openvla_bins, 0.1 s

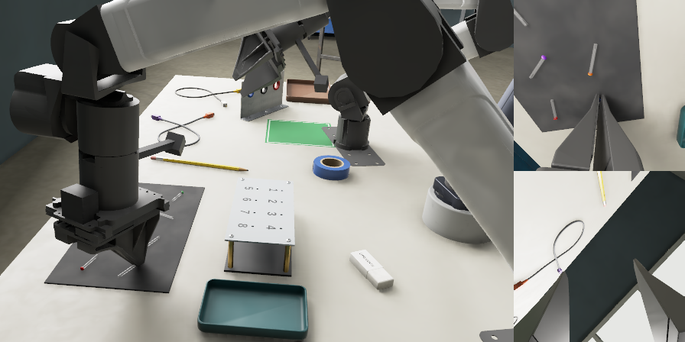R -25 -159 854, -85 52 1, -14 -21 -97, 75. L -139 99 551, -10 93 36, 88 26 -41, 3. Camera 350, 5 -90 -43

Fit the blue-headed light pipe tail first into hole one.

128 128 128 128 128 128 255 123 126 130 131 125 132 82
